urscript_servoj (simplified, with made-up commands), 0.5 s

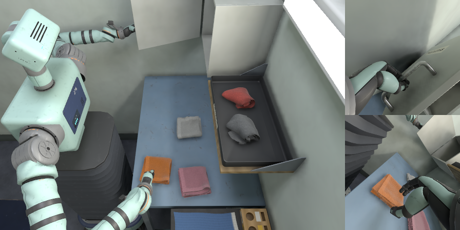R joints 34 71 -62 116 111 -34 -46, 340 -176 102, 4 20 -98, 18 96 21, 40, tips 13 13 104, 17 65 105, 4 66 105. L joints -57 54 49 124 29 11 135, 294 528 422, 82 -55 14, -56 -83 0, 0, tips 12 -39 103, 18 -42 105, 3 -36 103. Torso joints 335. Base. Camera 468 -588 1072, -2 63 -77, 100 1 -2
right: servoj([0.5864, 1.2408, -1.0869, 2.0167, 1.9450, -0.5934, -0.7986])
right: rq_move(128)
right: set_thumb([0.013, 0.013, 0.104])
right: set_index([0.017, 0.065, 0.105])
right: set_middle([0.004, 0.066, 0.105])
left: servoj([-1.0030, 0.9367, 0.8516, 2.1574, 0.5035, 0.1954, 2.3647])
left: rq_move(255)
left: set_thumb([0.012, -0.039, 0.103])
left: set_index([0.018, -0.042, 0.105])
left: set_middle([0.003, -0.036, 0.103])
set_torso([0.335])
set_base([0.000, 0.000, 0.0000])

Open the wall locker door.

right: servoj([0.5856, 1.2420, -1.0867, 2.0183, 1.9443, -0.5924, -0.7987])
right: set_index([0.018, 0.065, 0.105])
left: servoj([-1.0299, 0.9286, 0.8613, 2.1561, 0.4972, 0.2241, 2.3622])
left: rq_move(254)
left: set_thumb([0.011, -0.033, 0.103])
left: set_index([0.018, -0.046, 0.106])
left: set_middle([0.002, -0.043, 0.103])
